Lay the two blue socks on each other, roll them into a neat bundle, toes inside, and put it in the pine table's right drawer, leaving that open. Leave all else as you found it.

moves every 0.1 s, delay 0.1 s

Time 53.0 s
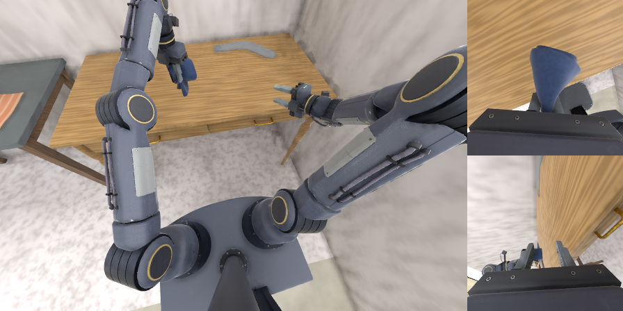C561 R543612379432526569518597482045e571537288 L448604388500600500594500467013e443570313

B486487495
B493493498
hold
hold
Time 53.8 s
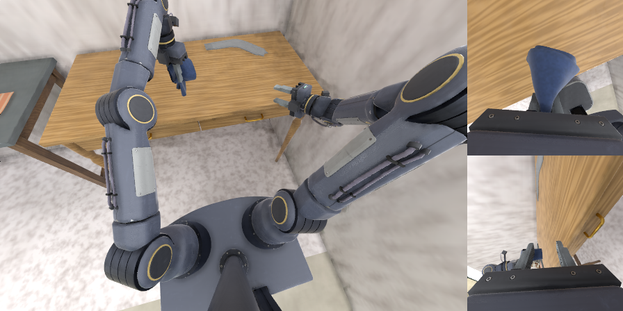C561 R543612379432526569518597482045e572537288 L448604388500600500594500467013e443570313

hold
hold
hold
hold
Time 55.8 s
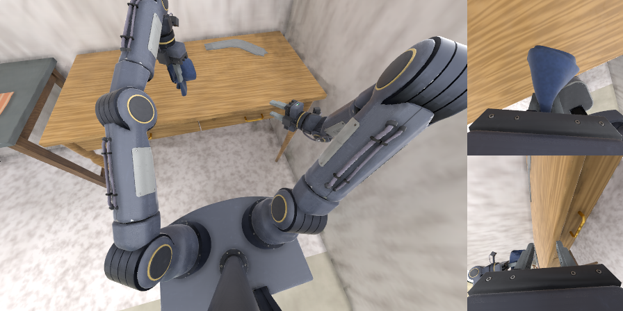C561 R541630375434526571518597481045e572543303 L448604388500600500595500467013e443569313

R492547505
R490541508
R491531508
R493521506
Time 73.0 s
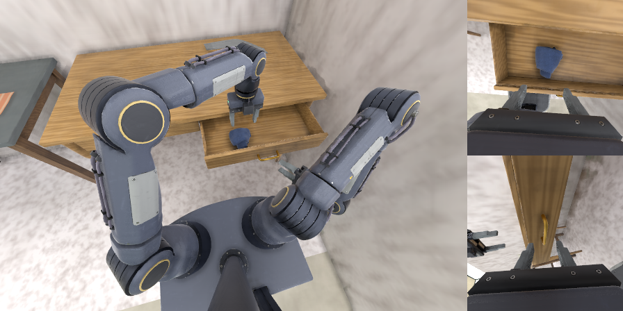C561 R551657321434526571518597481045e597576322 L511622351500600500598500522075e463548291

done
